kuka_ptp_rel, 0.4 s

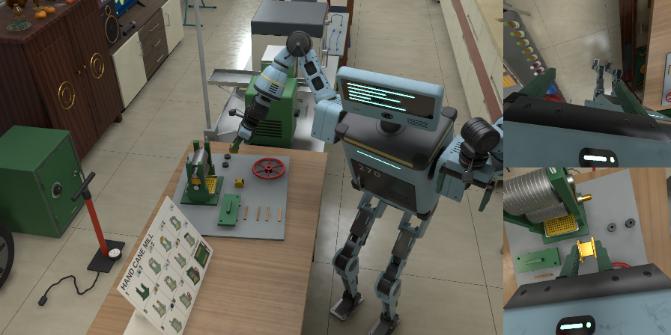R joints 38 147 -60 133 64 -21 -82, 257 -618 200, 28 -42 -86, -83 -56 0, 29. L joints 21 130 42 102 -41 107 -142, 349 334 493, 0 0 -100, 0 -100 0, 110. Torso joints 410. Base. Camera 1457 558 1390, -58 -53 -62, -65 76 -3

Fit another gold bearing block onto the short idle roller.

R: PTP_REL {A1 15.42, A2 -1.51, A3 7.49, A4 -6.37, A5 28.07, A6 -18.09, A7 -30.39}
R: GRIP(18.4)
L: PTP_REL {A1 -0.13, A2 -0.01, A3 -0.04, A4 -0.06, A5 -0.07, A6 -0.05, A7 -0.09}
